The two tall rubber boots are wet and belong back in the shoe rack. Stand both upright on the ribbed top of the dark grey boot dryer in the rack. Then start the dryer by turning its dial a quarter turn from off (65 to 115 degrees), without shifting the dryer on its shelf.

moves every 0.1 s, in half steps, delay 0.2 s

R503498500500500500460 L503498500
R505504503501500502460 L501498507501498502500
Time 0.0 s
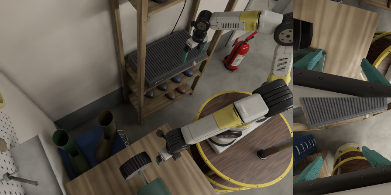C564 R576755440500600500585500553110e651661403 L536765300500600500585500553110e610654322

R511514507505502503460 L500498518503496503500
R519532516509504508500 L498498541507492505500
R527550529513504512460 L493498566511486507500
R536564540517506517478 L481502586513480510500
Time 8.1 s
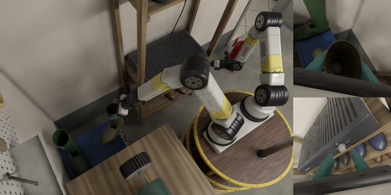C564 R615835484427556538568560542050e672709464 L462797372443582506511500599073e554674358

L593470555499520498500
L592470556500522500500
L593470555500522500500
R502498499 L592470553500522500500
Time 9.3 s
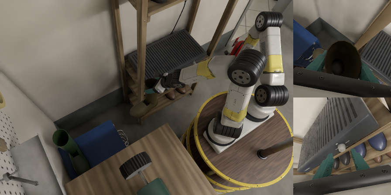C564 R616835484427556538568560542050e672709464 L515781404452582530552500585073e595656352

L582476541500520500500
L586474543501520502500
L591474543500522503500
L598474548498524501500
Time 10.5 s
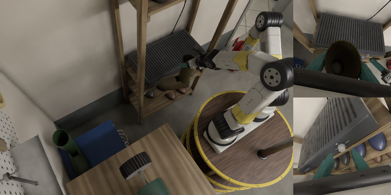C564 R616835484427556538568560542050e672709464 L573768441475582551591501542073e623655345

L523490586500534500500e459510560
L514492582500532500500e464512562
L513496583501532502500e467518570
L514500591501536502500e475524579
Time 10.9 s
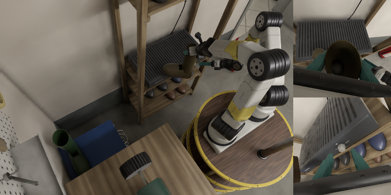C564 R616835484427556538568560542050e672709464 L579766460490582556598500518073e614656356

L515502595501538502500e479532586
L515502595501536502500e481538589
L516506594501536502500e481544589
L515508592501536502500e481550589
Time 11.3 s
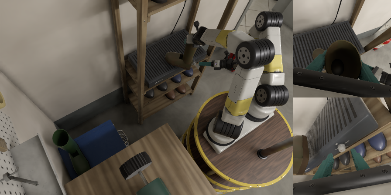C564 R616835484427556538568560542050e672709464 L583767480506582556600500491073e608661372

L513510586501534502500e480554585
L512512576503530500500e481554576
L508518559503522500500
L505526540501516502500
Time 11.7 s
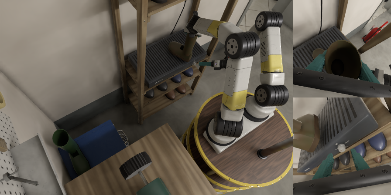C564 R616835485427556538568560542050e672709464 L587771500520583552594499465073e604671390

L500528518501510502500
L493524498
L488514486
L490508482
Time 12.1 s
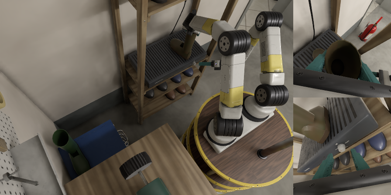C564 R616835485427556538568560542050e672709464 L589777508526582551589500455073e601680401

L491508484
hold
L499508493498500501500
hold
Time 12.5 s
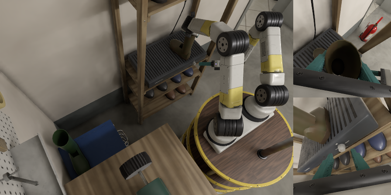C564 R616835484426556538568560542050e672709464 L587778506526582552589500455073e599679400

hold
L499510493500500500537
hold
hold
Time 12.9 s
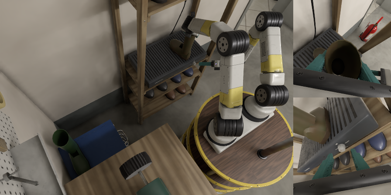C564 R616835484426556538568560542050e672709464 L587778506526582552589500455073e599679399

L500512494498500501500
hold
L500504497
hold
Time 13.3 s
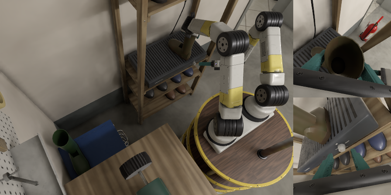C564 R616835484426556538568560542050e672709464 L587779505526582551589500455085e599679400

hold
L498492494
L494484487
L488468476
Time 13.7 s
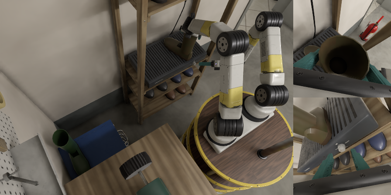C564 R616835484426556538568560542050e672709464 L587780505525582551589500455110e599679400

L482454463
L477440451
L471430441e500462448
L463442429500494500500
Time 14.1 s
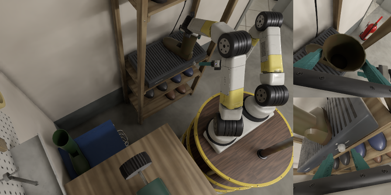C564 R616835484426556538568560542050e672709464 L584772499525582551589500455110e599675395

L453472417500482497500
L447496409500476497500
L442508407500472497500
L442514407500472497500
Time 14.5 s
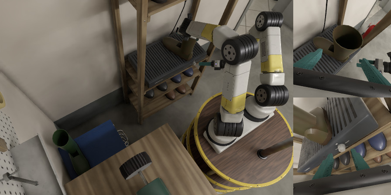C564 R616835484426556538568560542050e672709464 L575763484522581554593500463110e597666380

L442516407500472497500
L441516409500472497500e489484447
L438516408500472500500
L439516410500472500500
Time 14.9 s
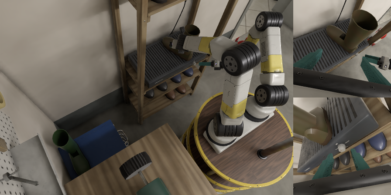C564 R616835484426556538568560542050e672709464 L562766464511580558599498484110e593660365

L438516411502472499500
L435516414502472499500
L430516415502472499500
L429516416502472499500
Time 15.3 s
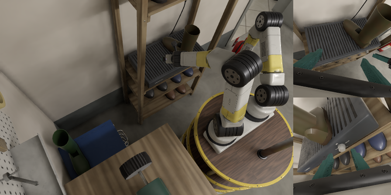C564 R616835484426556538568560542050e672709464 L549770444499580560600497505110e590657352

L427518417502472499500
L427516420500472500500
L423516421500472500500
L420516424501472502500
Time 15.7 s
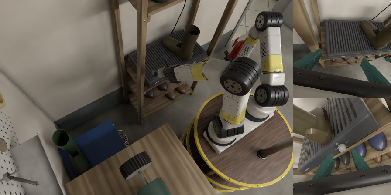C564 R616835484426556538568560542050e672709464 L533773427487579560596495526110e587657344

L420516427503472500500e484506519
L418516428503474500500
L415514430501474502500
L412514430501472502500
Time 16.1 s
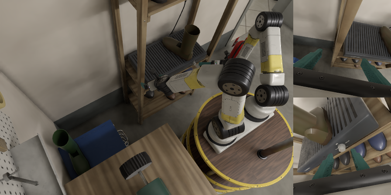C564 R616835484427556538568560542050e672709464 L517777412476578558590495544110e584657343

L413514432501474502500
L412514433501474502500
L412514436503474503500
L412514436503474503500
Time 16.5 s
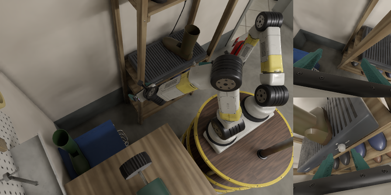C564 R616835484427556538568560542050e672709464 L496780395464577552578495562110e578660349

L410512434501474502500
L409512436500474503500
L410514437501474504500e449538535
L410514437501474504500
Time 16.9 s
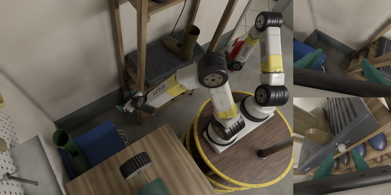C564 R616835484427556538568560542050e672709464 L476784382453576545565494576110e568666356

L410512437501474504500
L410512437501474504500
L410514437500474503500
L410514437500474503500
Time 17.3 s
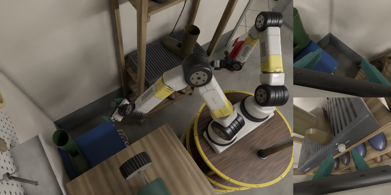C564 R616835484427556538568560542050e672709464 L456787368444575536549495587110e556674362

L410512437501476504500
L410512437500476506500
L412512436498474504500
L413512437498474504500
